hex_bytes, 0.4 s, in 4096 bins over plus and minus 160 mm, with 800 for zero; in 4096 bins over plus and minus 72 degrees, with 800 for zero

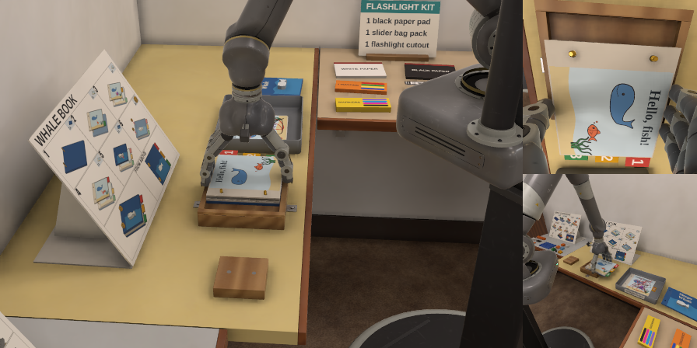R -38 745 1234, -2 100 1, -100 -2 8, 146, tips 0 -86 176, 30 84 178, 0 84 179, -30 84 179. Base. Camera 804, -1 52 85, 100 1 0

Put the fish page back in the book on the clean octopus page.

80C7FF8177FE80C80501B8007807E08008607EF80085C7F180085E7F1800800800
